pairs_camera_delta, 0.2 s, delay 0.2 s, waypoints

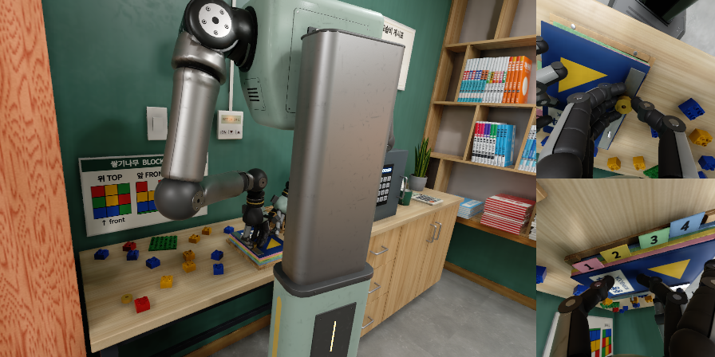R 2 203 1087, -51 86 -3, 40 21 -89, 31, tips 0 -26 145, 23 103 129, 0 24 147, -23 103 129. L -49 227 963, -4 96 29, -60 21 -77, 17, tips 0 16 144, 23 -9 143, 0 -19 147, -23 -12 145. Base. Camera 534, 7 -96 -26

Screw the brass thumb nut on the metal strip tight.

R: position x=+1 y=+3 z=+1 rotation rx=-0.2 ry=-0.5 rz=-1.0 grip=+2 thumb thumb_x=+0 thumb_y=-1 thumb_z=+0 index index_x=+0 index_y=+0 index_z=+0 middle middle_x=+0 middle_y=+0 middle_z=+0 ring ring_x=+0 ring_y=+0 ring_z=+0 | L: position x=-9 y=-2 z=+3 rotation rx=-3.9 ry=+52.7 rz=+14.0 grip=-15 thumb thumb_x=+0 thumb_y=-16 thumb_z=-7 index index_x=+0 index_y=+0 index_z=+0 middle middle_x=+0 middle_y=+15 middle_z=-5 ring ring_x=+0 ring_y=+3 ring_z=-1 | base forward=+0 left=+0 turn_left=+0.0
